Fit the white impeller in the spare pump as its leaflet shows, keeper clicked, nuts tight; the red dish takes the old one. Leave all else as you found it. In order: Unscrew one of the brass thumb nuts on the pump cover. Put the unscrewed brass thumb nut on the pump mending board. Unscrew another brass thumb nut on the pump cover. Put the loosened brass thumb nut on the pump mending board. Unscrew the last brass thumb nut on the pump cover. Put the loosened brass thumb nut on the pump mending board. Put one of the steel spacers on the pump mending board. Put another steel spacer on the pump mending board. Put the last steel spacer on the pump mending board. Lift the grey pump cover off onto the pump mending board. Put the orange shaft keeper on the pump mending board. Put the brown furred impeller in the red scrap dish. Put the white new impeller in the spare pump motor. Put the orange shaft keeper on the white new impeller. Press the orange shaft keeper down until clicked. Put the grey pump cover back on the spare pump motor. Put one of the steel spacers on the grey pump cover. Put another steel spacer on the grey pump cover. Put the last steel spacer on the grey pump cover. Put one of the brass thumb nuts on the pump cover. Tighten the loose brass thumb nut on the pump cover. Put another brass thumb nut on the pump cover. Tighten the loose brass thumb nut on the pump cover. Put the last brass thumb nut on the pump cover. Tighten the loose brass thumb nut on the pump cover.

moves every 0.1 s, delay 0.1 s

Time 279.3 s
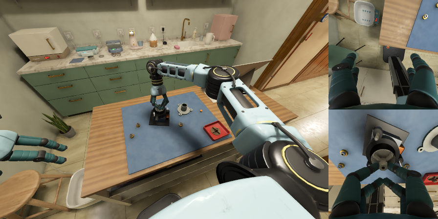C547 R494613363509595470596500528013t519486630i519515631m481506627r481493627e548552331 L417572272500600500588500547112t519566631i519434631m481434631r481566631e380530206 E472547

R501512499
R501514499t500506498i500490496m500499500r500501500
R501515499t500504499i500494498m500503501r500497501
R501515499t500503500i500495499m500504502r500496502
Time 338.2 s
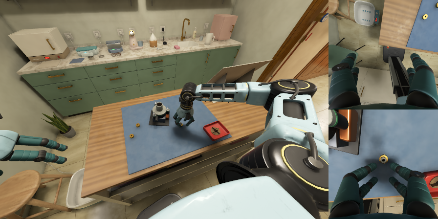C547 R526629347500600500598500521026t519479631i519521631m481521631r481479631e593554315 L417572272500600500588500547112t519566631i519434631m481434631r481566631e379530206 E472547

R502509501501488499500t500501500i500499500m500500501r500500501
R502512501500485499500m500500501r500500501
R501516501500487500500m500502500r500498500
R500518501i500501500
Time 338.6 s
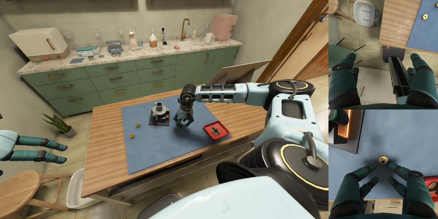C547 R527632347501600500594500534022t519481631i519519631m481519631r481481631e592555315 L416572272500600500588500547112t519566631i519434631m481434631r481566631e379530206 E472547

R500515500
R501510499
hold
hold
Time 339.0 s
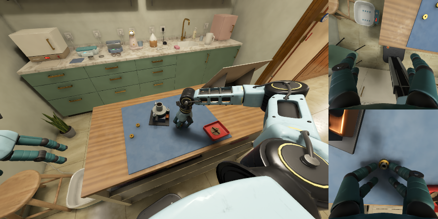C547 R527637347500600500593500538023t519480631i519519631m481520631r481480631e592556316 L417572272500600500588500547112t519566631i519434631m481434631r481566631e379530206 E472547

hold
R500500499
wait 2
R500500499500499500500t500505500i500495500m500496500r500504500
hold
Rt500505500
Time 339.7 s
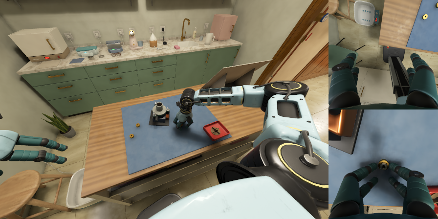C547 R527638347500600500592500538020t519482631i519518631m481519631r481481631e592556316 L417572272500600500588500547112t519566631i519434631m481434631r481566631e379530206 E472547

R501499498t500505500i500501500m500496500r500504500
Rt500500499m500496501r500504501
Rt500499500
Rm500496500r500504500
